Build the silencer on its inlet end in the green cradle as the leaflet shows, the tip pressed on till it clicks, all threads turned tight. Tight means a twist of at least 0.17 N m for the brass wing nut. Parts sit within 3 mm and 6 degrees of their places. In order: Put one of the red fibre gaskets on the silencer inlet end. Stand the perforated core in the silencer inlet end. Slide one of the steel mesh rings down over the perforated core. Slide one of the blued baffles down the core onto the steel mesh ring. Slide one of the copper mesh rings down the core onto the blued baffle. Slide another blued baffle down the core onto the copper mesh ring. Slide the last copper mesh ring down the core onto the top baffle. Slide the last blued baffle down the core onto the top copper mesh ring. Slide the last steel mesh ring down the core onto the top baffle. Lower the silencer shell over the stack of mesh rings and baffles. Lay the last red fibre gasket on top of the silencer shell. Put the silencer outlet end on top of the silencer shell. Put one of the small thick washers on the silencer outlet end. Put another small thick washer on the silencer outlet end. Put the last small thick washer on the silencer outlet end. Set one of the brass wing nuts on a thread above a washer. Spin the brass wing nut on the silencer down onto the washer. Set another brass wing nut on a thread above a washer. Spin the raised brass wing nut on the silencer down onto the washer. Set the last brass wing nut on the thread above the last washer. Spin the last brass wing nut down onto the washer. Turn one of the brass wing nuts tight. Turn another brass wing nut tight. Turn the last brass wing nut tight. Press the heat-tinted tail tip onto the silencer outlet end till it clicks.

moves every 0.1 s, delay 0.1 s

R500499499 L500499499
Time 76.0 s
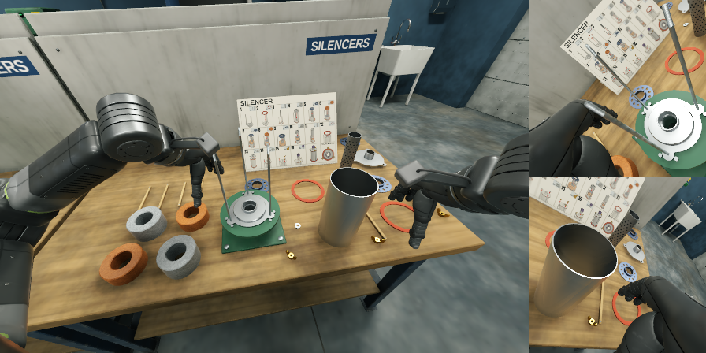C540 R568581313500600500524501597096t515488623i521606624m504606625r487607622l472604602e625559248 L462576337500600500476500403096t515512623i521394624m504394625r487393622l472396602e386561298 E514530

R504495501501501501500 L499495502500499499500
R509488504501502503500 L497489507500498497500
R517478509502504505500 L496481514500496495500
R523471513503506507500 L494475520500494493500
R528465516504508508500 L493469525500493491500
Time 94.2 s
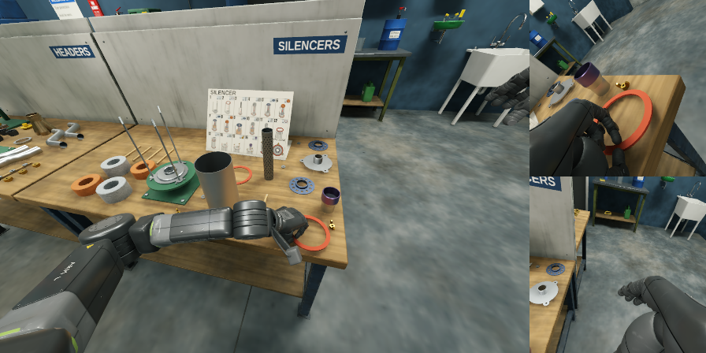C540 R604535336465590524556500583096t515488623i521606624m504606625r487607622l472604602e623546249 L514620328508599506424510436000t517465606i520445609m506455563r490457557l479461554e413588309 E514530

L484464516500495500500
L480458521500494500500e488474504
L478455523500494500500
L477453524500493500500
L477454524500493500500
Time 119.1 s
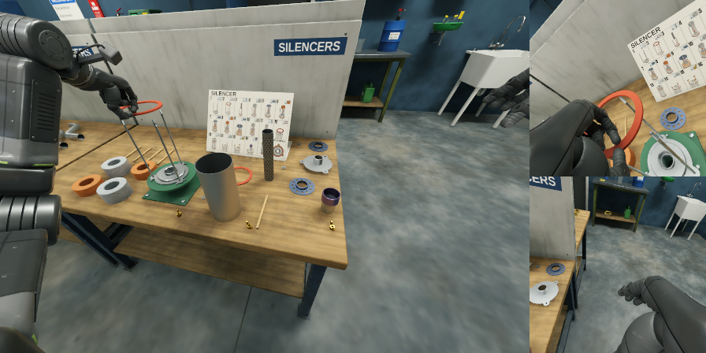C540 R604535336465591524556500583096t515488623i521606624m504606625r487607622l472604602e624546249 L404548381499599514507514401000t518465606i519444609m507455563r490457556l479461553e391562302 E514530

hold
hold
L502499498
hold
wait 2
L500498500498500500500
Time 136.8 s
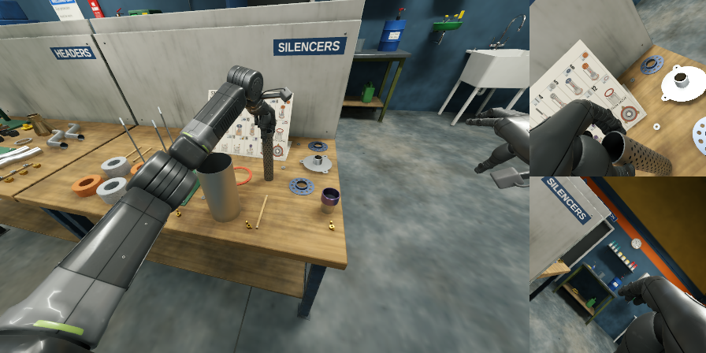C540 R623562348524568569501429570096t515488623i521606624m504606625r487607622l472604602e632550222 L499578402500600499464499407035t515481625i524431626m506430626r490459566l478461560e447559321 E514530

Lt500495500i500505499m500501499
Lt501486498i499509498m500504498r500500498l501500498
Lt501485498r500500497
Lt501484497i499508498m500506498r500500497l501500497
Lt501484497i499509498r500500497
Lr500500497l501500497
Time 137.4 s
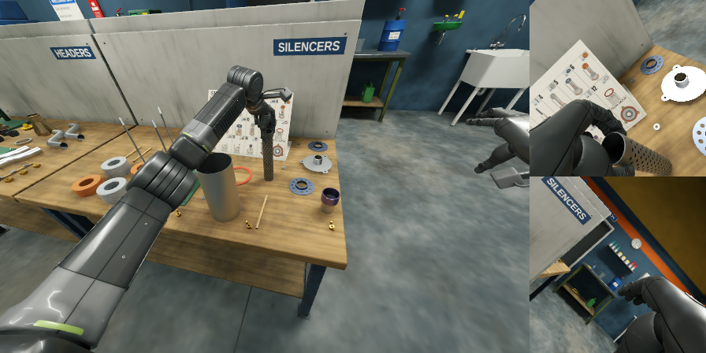C540 R623562348524568569501429570096t515488623i521606624m504606625r487607622l472604602e632550222 L499578402500600499464499407033t515481624i524433626m506433625r490459563l479461557e447559321 E514530

Lr500500497
Lr500500497l500500498
Lt502484497r500500497l500500498
hold
Lr500499498l500499498
L499498499
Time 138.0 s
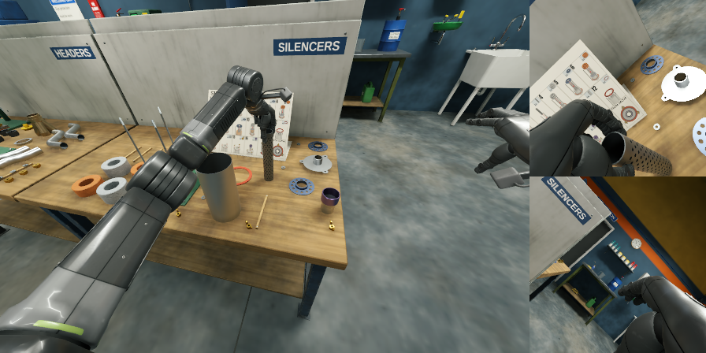C540 R623562348524568569501429570096t515488623i521606624m504606625r487607622l472604602e632550222 L499578402500600499464499407033t515480624i524433626m506433625r491459558l479460552e447559321 E514530

hold
Lr499499499l500499499
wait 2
L499491498i499510497r500499499l500499499
L499483497
L498475492t502483497i498510497m499507497r500499499e498485500
L496471485t502482496i498510497
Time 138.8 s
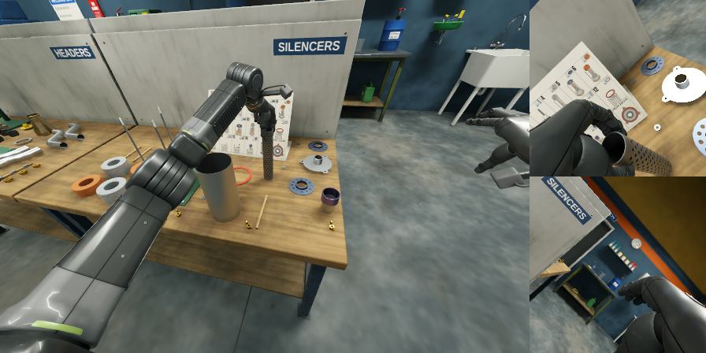C540 R623562348524568569501429570096t515488623i521606624m504606625r487607622l472604602e632550221 L499576402500600499464499407033t515481624i524433626m506433625r490458556l478458551e447557320 E514530

L492471475t502480496i498511497m500508497
L491473467t503477495i498513497m500509497
L490478467
L492480471t502478495i498513496
L494485477
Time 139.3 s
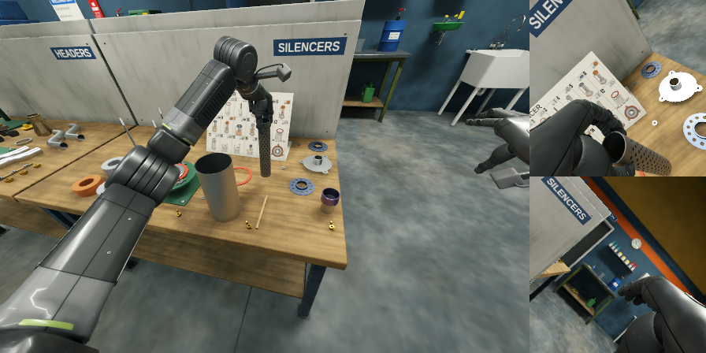C540 R623562348524568569501429570096t515488623i521606624m504606625r487607622l472604602e632550222 L496562388500600500464500407032t516480624i524433626m506433625r490457556l478458551e437555321 E514530

L496488483
L497494491
hold
hold
hold
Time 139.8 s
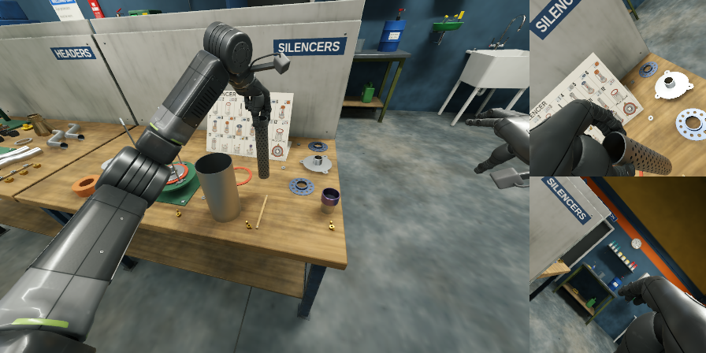C540 R623563348524568569501429570096t515488623i521606624m504606625r487607622l472604602e632550222 L494559383500600500464500407032t516480624i523433626m506433625r490457556l478458551e435555320 E514530

hold
B500504500
L498498499 B500515500
B500530500
B500544500
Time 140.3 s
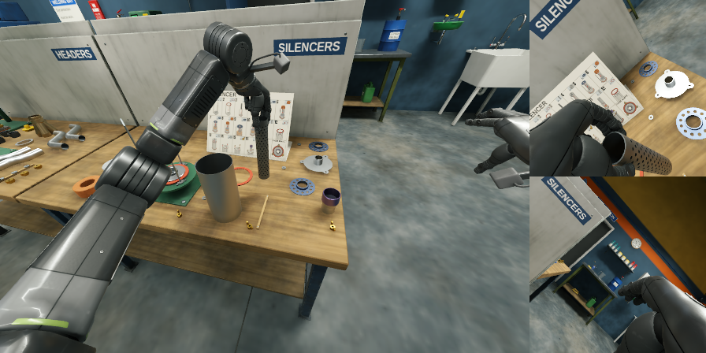C540 R623563348524568569501429570096t515488623i521606624m504606625r487607622l472604602e630550222 L494558383499600500464499407032t516480624i523433626m506433625r490457556l478458551e433555321 E514530

B500553500
B500556500
Lt500478495i499513496 B500552500
B501543500
B501530499
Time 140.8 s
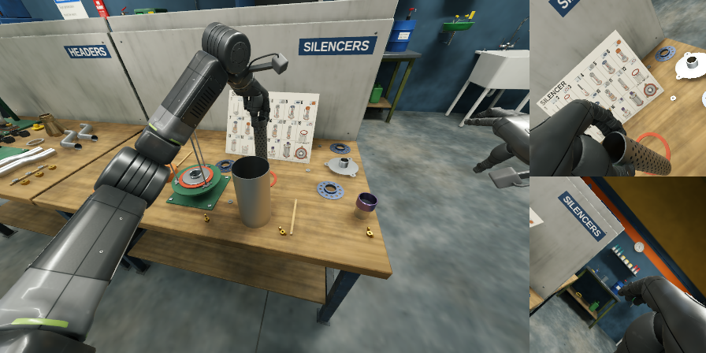C540 R624562348525568569501429570096t515488623i521606624m504606625r487607622l472604602e632550222 L494559383500600499464499407032t515480624i524433626m506433625r490457556l478458551e435555321 E514530

B500514500
hold
hold
hold
hold
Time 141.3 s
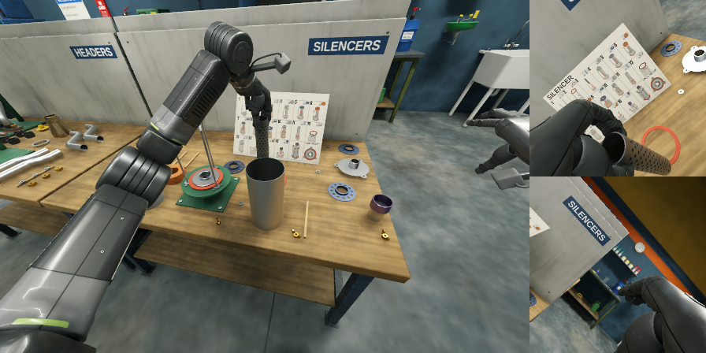C540 R624563348524568569501429570096t515488623i521606624m504606625r487607622l472604602e632550222 L495558383500600500464500407032t514480624i524433626m506433625r490457556l478458551e434555321 E514530

Lt503478495
hold
hold
hold
hold
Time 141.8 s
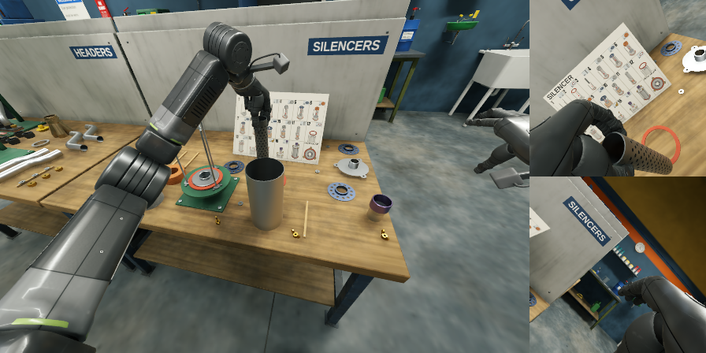C540 R623563348524568569501429570096t515488623i521606624m504606625r487607622l472604602e632550222 L494559383500600499464499407032t515480624i524433626m506433625r490457556l478458551e435555320 E514530

hold
B500503500
B500514500
B500529500
B500540500
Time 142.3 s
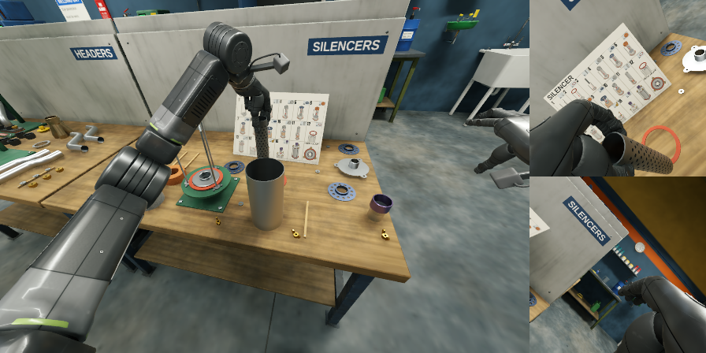C540 R623563348524568569501429570096t515488623i521606624m504606625r487607622l472604602e630550222 L494558383499600500464499407032t515480624i524433626m506433625r490457556l478458551e433555321 E514530

B500542500
B500533500
B500517500
hold
hold
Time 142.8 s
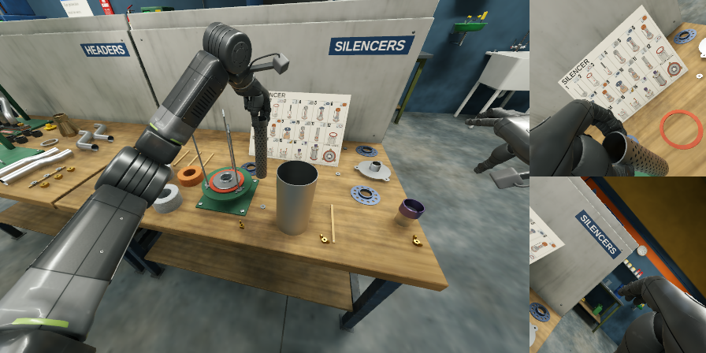C540 R624562348525568569500429570096t515488623i521606624m504606625r487607622l472604602e635550221 L495559383501600499464499407032t515480624i524433626m506433625r490457556l478458551e438555320 E514530

hold
Lt503478494m500508497
hold
hold
hold
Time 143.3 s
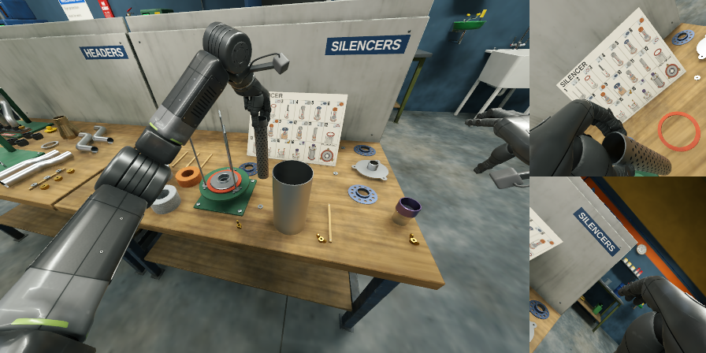C540 R623562348524568569501429570096t515488623i521606624m504606625r487607622l472604602e632550222 L494559383500600499464499407032t515480624i524433626m506433625r490457556l478458551e435555320 E514530

hold
hold
hold
hold
Le493491499
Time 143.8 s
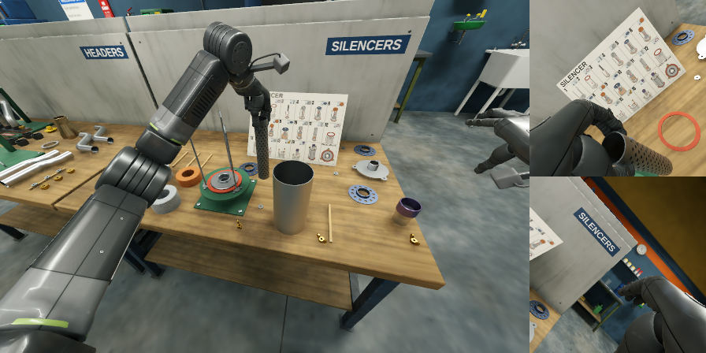C540 R623563348524568569501429570096t515488623i521606624m504606625r487607622l472604602e632550222 L494559383500600499464499407032t515480624i524433626m506433625r490457556l478458551e435555320 E514530

Le488484498
Le487481497
Le490482497
Le490481496
Le493483497
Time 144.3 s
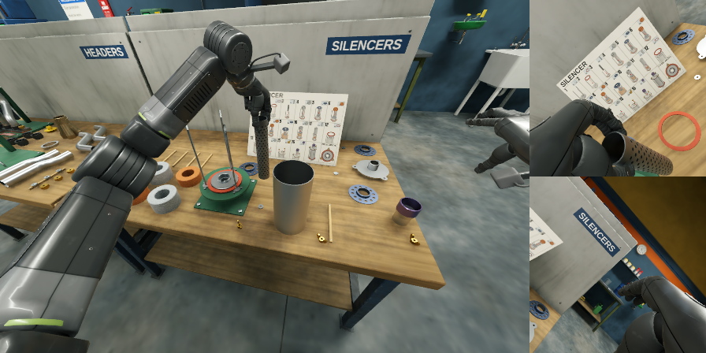C540 R623562348524568569501429570096t515488623i521606624m504606625r487607622l472604602e632550222 L494558383500600500464499407032t515480624i524433626m506433625r490457556l478458551e430548319 E514530

hold
hold
hold
hold
L495495491500501500500
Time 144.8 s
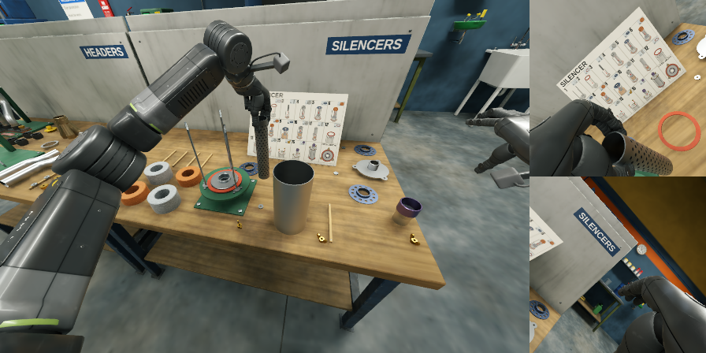C540 R623563348524568569501429570096t515488623i521606624m504606625r487607622l472604602e632550222 L494558383500600499464499407032t515480624i524433626m506433625r490457556l478458551e428544318 E514530

L491491483
L485486474500502500500
L482482468500503499500e474497492
L478480462500504500500e472493490
L477479457500504500500
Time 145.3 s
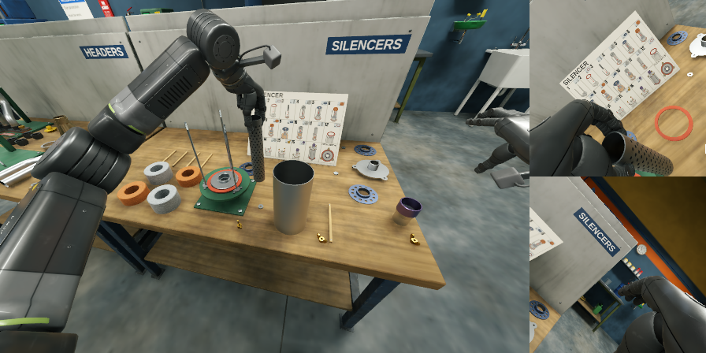C540 R623562348524568569501429570096t515488623i521606624m504606625r487607622l472604602e632550221 L488553371500600500461500408032t515480624i524433626m506433625r490457556l478458551e416543315 E514530

L476477455500504500500
L475477455499504500500
L475476455499505500500
L475477455499505500500
L474478457499505500500
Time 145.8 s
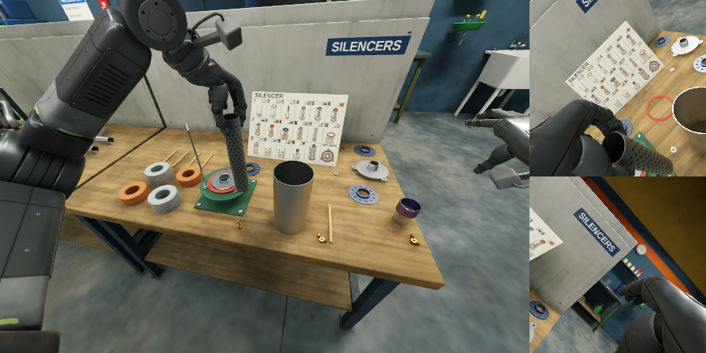C540 R624563349524568569501429570096t515488623i521606624m504606625r487607622l472604602e632550222 L476543349500600501454501411032t515480624i524433626m506433625r490457556l478458551e403541309 E514530

L469480460499506500500e471490479
L461485470499509500500e464493473
L453490481500511500500e464503471
L454498501500512500500e472513478
L461506519499512500500e482514486
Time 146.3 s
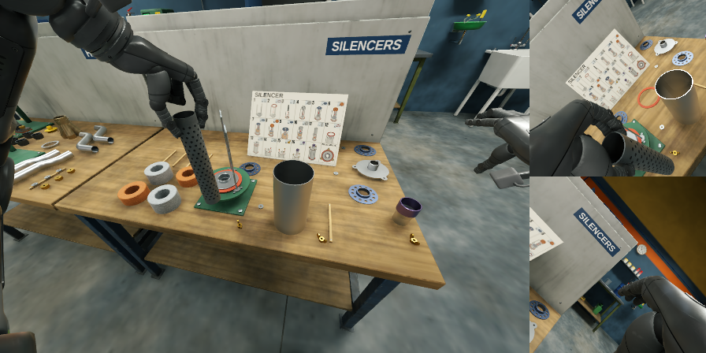C540 R624562349524568569501429570096t515488623i521606624m504606625r487607622l472604602e632550222 L457535334500600501442501419032t516480624i524433626m506433625r490457556l478458551e386541297 E514530

L480512535499508500500
L498515545500504500500
L510516548500502500500
L512516549500502500500i497514496
L512515548501502500500
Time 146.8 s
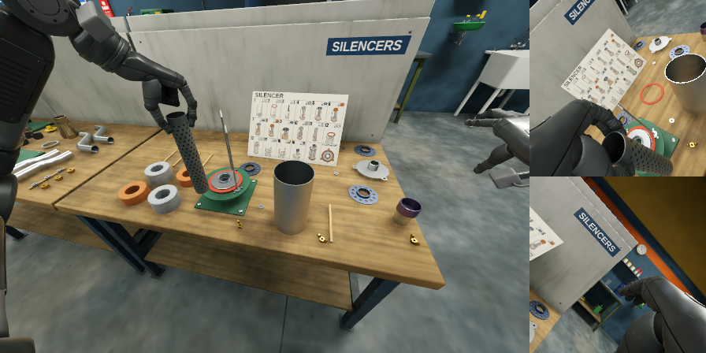C540 R624563349524568569501429570096t515488623i521606624m504606625r487607622l472604602e633550222 L452542353501600499433500425032t516480624i524433626m506433625r490457556l478458551e389545299 E514530

L511515547
L510514543501501500500
L509513537
L508509529501501500500
L506505520
